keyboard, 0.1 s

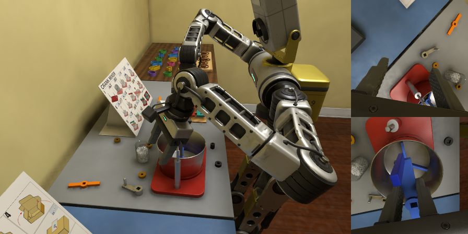R 42 459 812, -1 99 -12, 99 0 -12, 21. L -45 404 506, -38 92 5, -42 -22 88, 64. Base. Camera 705, 0 52 86, 100 0 0

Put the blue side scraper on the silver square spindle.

R> d2 f9 s5 x21
